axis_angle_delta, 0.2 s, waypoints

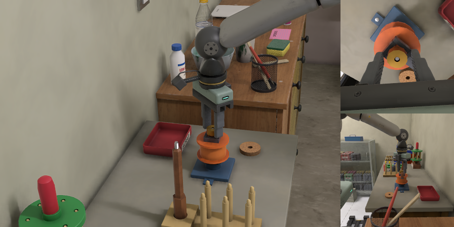R 535 34 885, 0 0 -100, 71 -71 0, 43. Camera 293 1104 1518, 27 -84 -47, -96 -28 -5

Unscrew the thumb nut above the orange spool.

position: 0.0 0.0 0.0; gripper: 0.3
